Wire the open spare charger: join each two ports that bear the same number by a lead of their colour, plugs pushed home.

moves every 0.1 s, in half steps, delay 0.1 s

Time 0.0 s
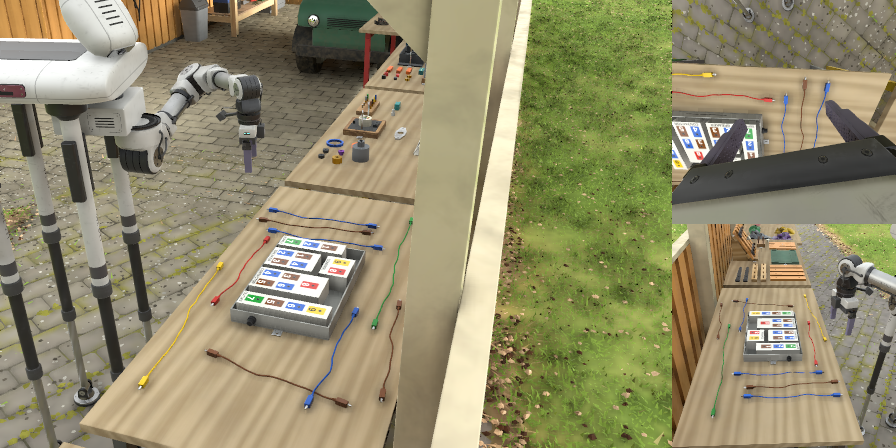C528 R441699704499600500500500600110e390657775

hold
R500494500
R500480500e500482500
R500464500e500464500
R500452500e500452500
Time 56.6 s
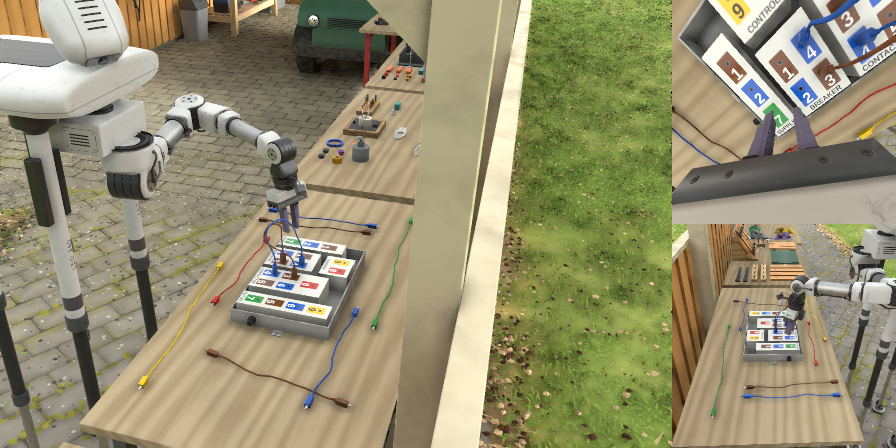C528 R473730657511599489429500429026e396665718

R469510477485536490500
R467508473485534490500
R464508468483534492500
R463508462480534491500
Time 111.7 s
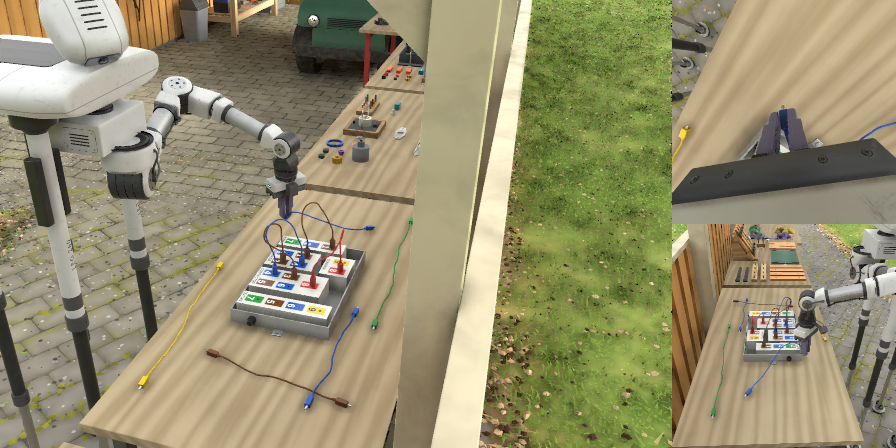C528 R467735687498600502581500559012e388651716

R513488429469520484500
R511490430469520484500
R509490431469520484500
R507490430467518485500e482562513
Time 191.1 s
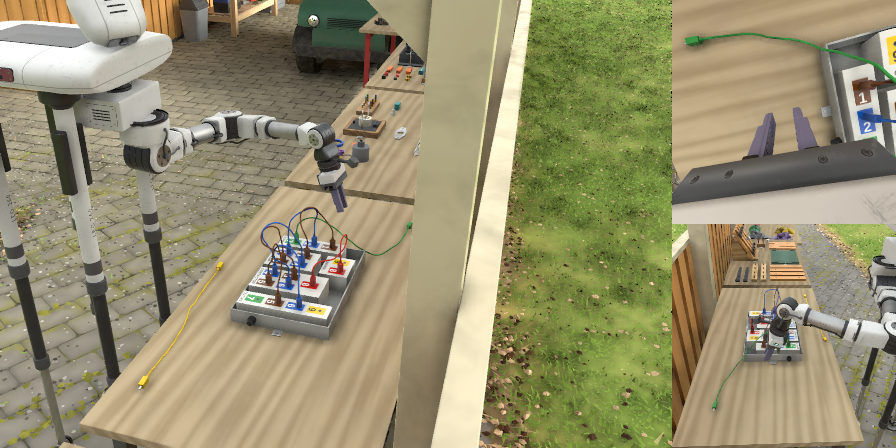C528 R512730691530594485473493404026e420686749

R544504515497462488500
R545504517498462489500
R545504517498462489500e517508490
R545502517500460488500e520508488
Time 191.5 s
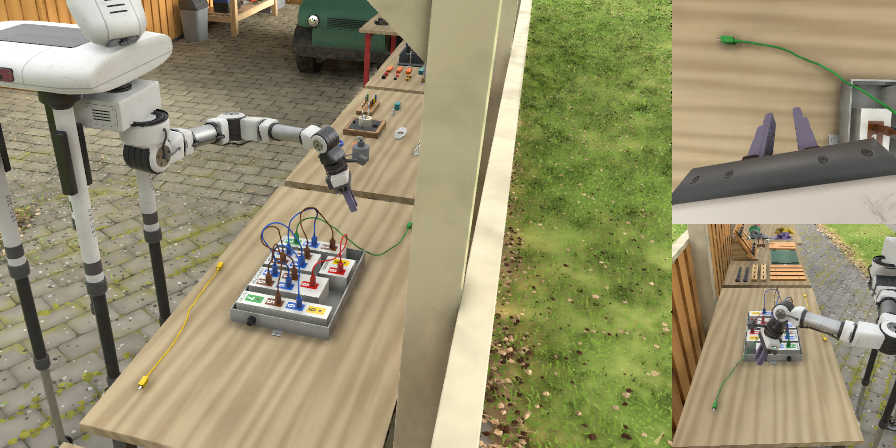C528 R521731694540591493499492400026e423687748

R545502517502460487500e526510482
R548502518502460487500e525500483
R547504516502462487500e530502477
R546506519503462489500
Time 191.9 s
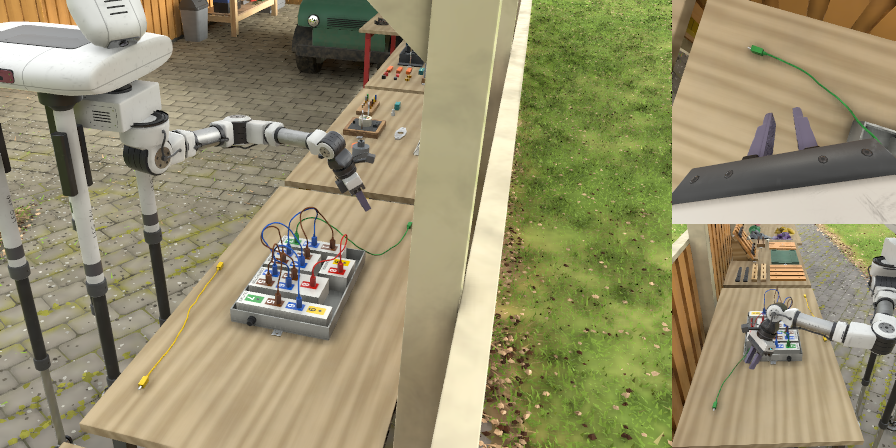C528 R531732698548588505526492404026e427688744

R546504519504460488500
R546506519504460488500
R546504519505460490500
R545504520505462490500
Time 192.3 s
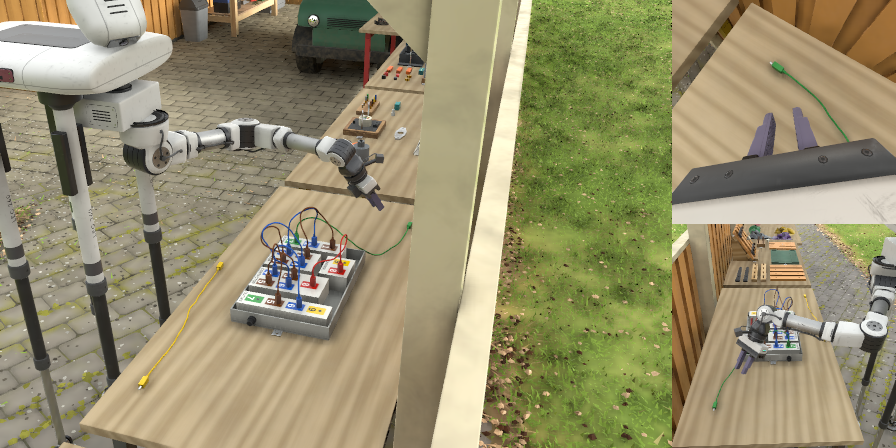C528 R540733702551584521551491414026e434688739

R545502520505462490500
R545504520506460491500
R545504520508460490500
R544504518509462492500
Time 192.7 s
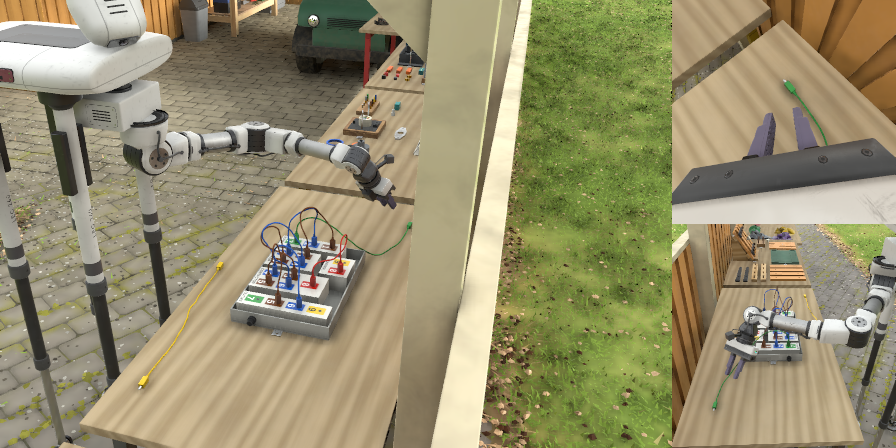C528 R549734706547580538572491431026e443688730

R544502518509462492500
R544502518509460492500
R545508520509460492500
R540516520510462494500
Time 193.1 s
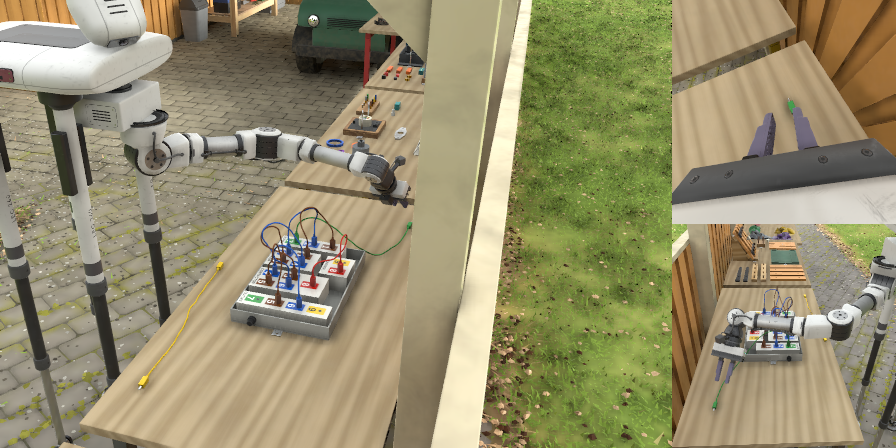C528 R558735710538574555587490452026e453687717

R533538520507470496500
R526558519505480497500
R515562517
R506550510
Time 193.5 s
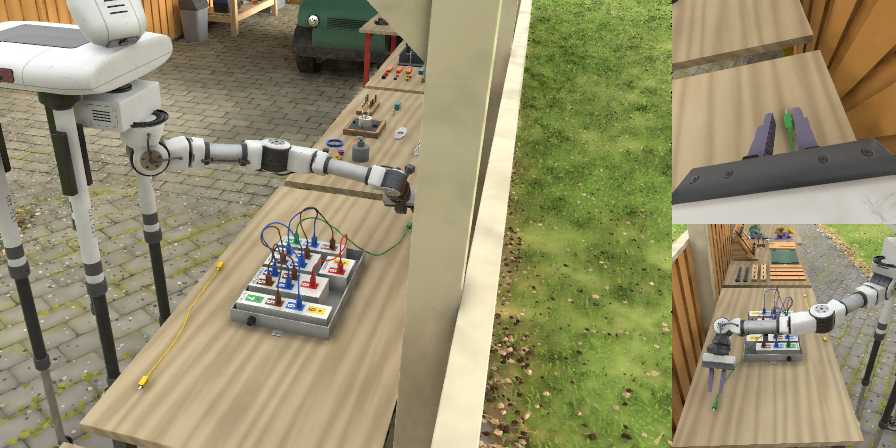C528 R565743714529571565595490470026e461690699

R501526506
hold
hold
hold
hold
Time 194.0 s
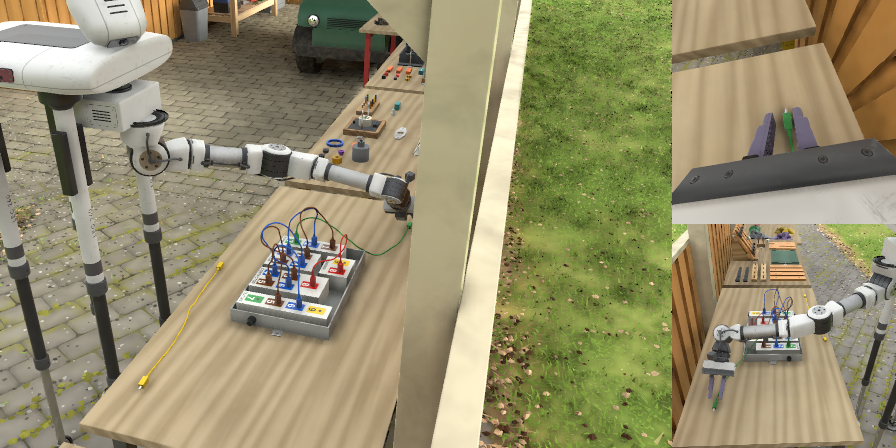C528 R565748715529570565595489469026e461693696

R503514501
R505528501500502500500
R507538503
R507534503501504502500
R503522501
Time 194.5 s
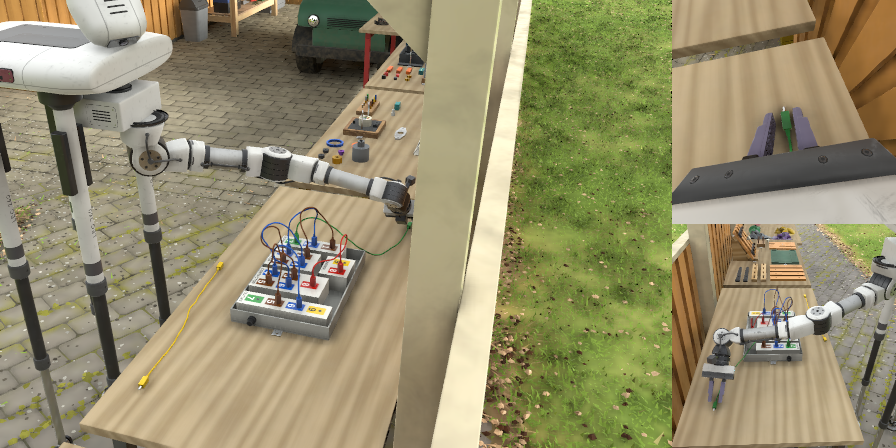C528 R566752715529570565594489469026e461695694

hold
R500500500
R501500502499500498474
hold
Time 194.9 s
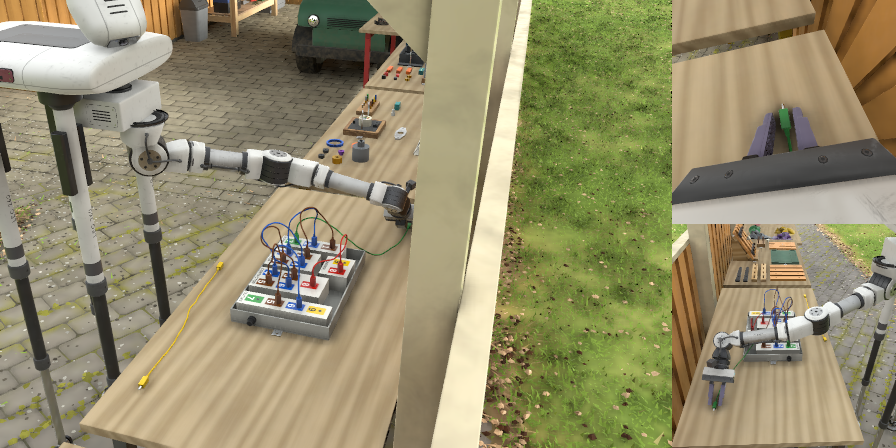C528 R566755715530570565594490467026e461696692

hold
hold
hold
hold
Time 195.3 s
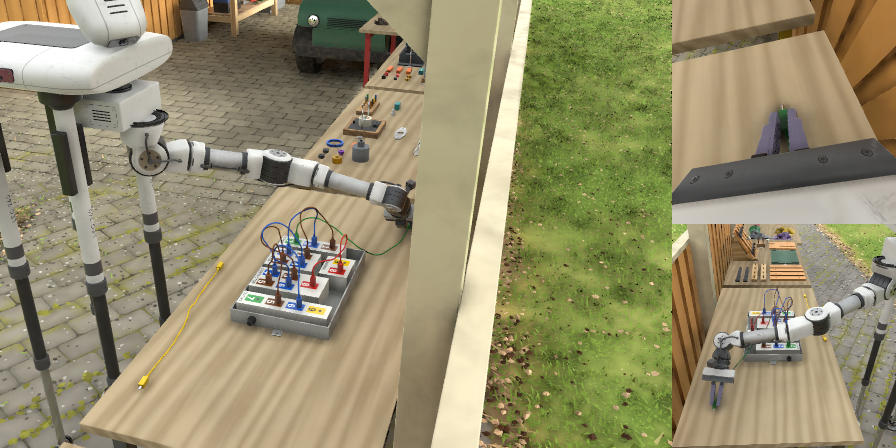C528 R566755716530570564594489467012e461696692

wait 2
R499484498502500503500
R495466496502502508500
R481440488501506513500
R462428481499512517500
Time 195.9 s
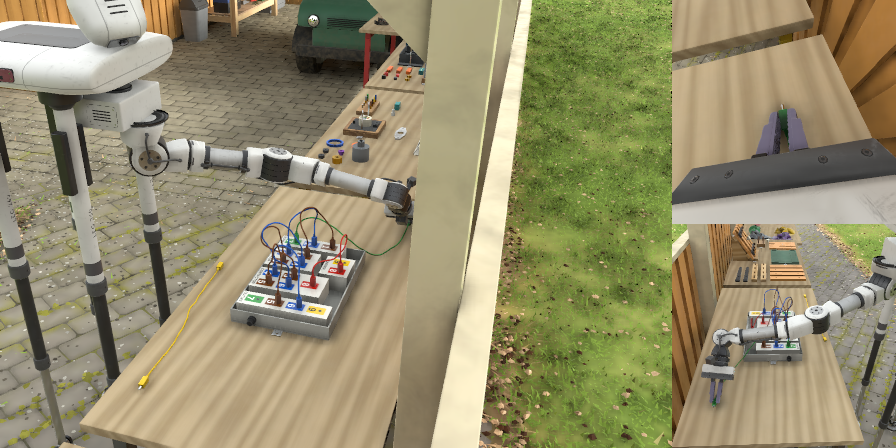C528 R566751715529571565594493466012e462695692

R445430468493520516500
R429444457489526513500
R418454449486530511500
R411456446484532512500
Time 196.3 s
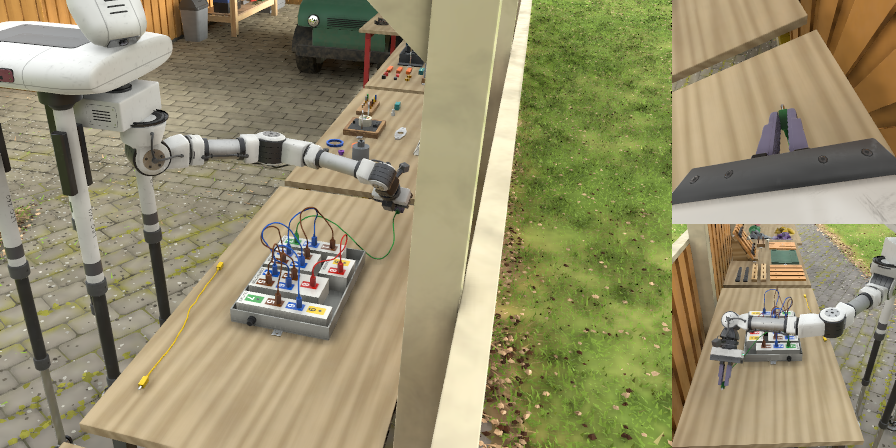C528 R554738708531576557588500453012e456688710

R407454444484532512500
R406454442485532514500
R406456442483532515500
R406456442484532517500
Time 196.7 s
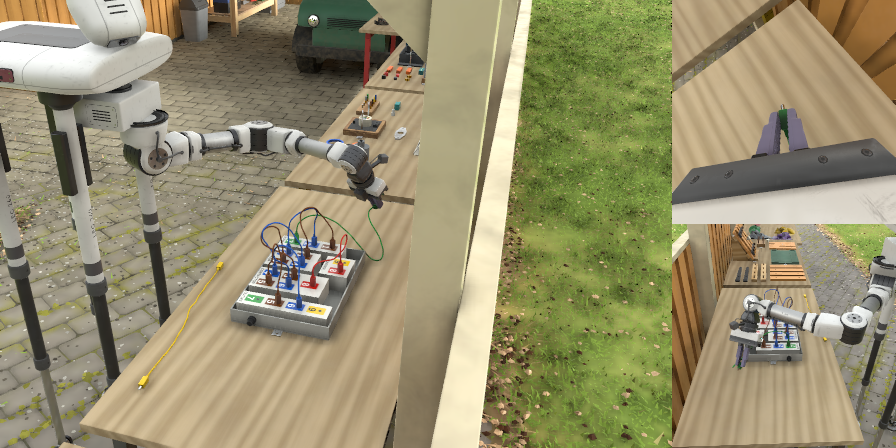C528 R536728697536584541575500434012e446686727

R405454441486534516500
R406454438487534517500e468470536
R404456439487534517500e472456531
R406458438488534519500e475442525
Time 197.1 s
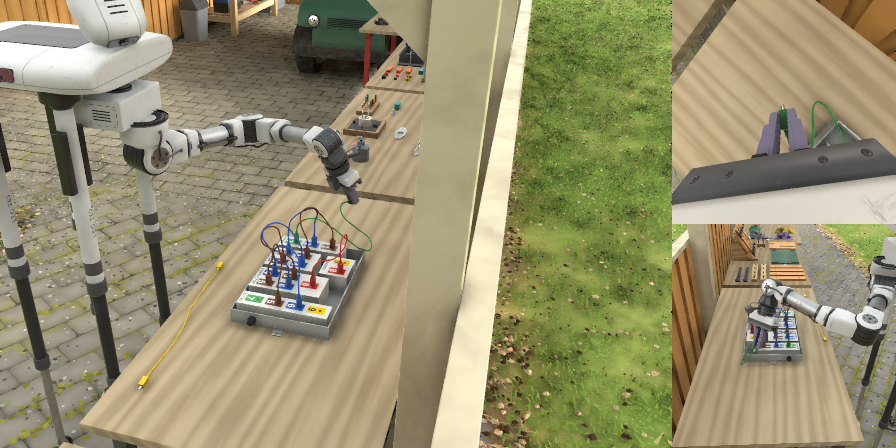C528 R517719685534591525558500419012e439683735

R406462438489536521500e480448517
R406460438489536521500e481438511
R407464440490536522500e485448507
R409464439492534521500e492462502
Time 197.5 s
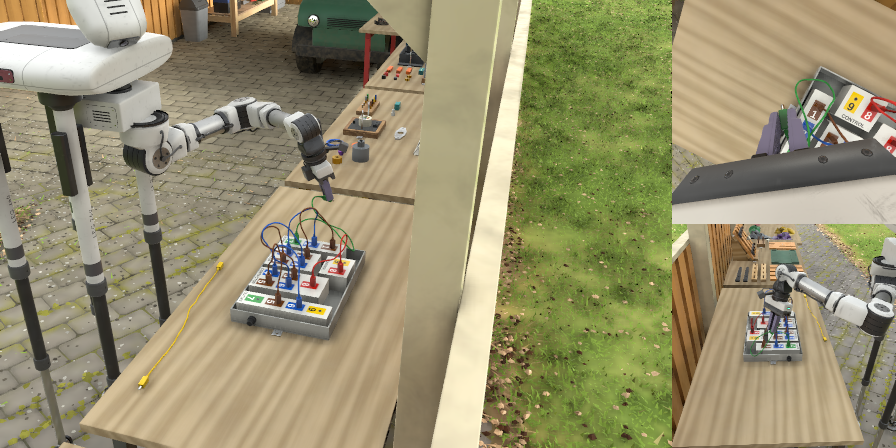C528 R498711673527596511537501407012e434672740

R409468439493534523500e495454496
R410470437495534522500e500458493
R411472439496536524500e510468485
R414474440497536523500e515472479
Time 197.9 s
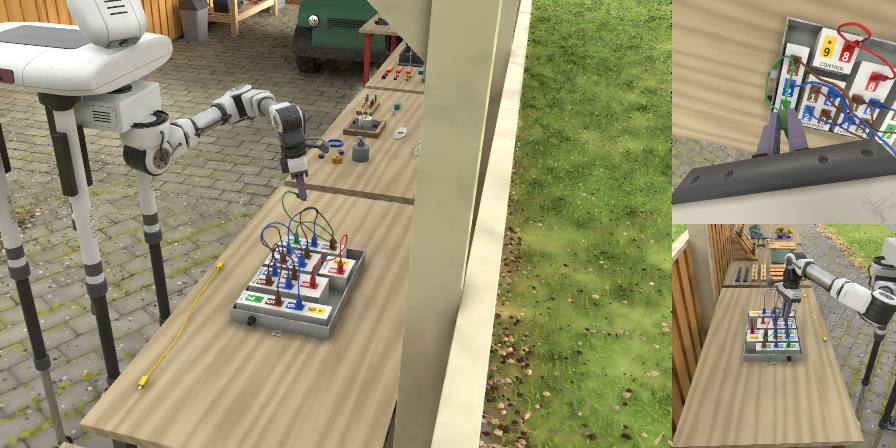C528 R480705661514599503514501401012e433662739

R417476441497536523500e514456473
R417476441499534522500e519460470
R418480442502534522500
R421484443503534524500
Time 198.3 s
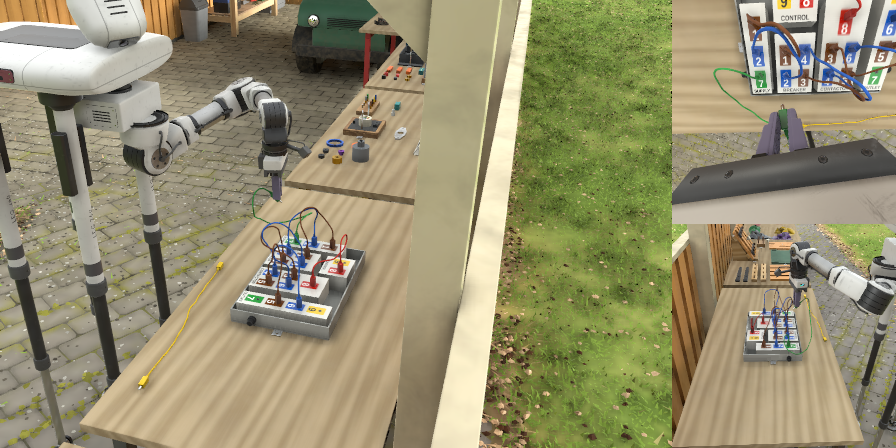C528 R463700650499600501489501401012e436655734

R426486444505534523500
R432488446505534520500
R437492447505536520500
R443496446507536519500
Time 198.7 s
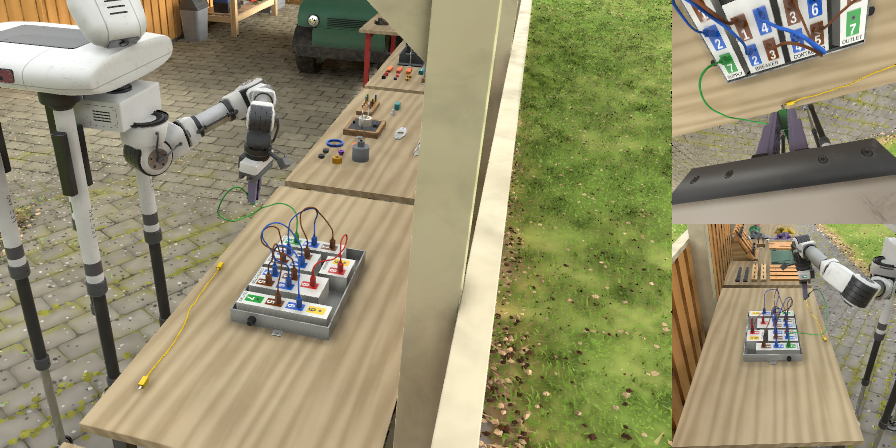C528 R449697639486599506466501406012e444653724

R452502448510534520500
R459506448510534517500
R467510450510534517500
R474514450509534515500e528482415
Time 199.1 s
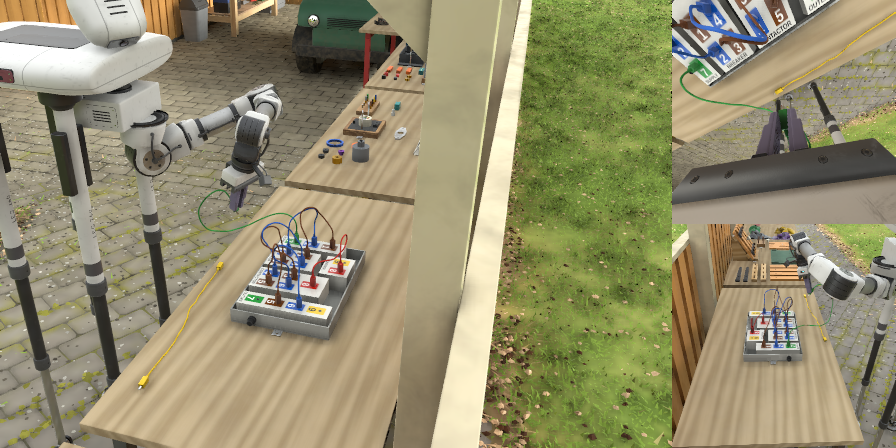C528 R440698628476595517444501417012e453652709

R483518449511536514500e524482413
R491522451513536513500e524494408
R499528452514536512500e524510406
R507532454513536511500e514496407
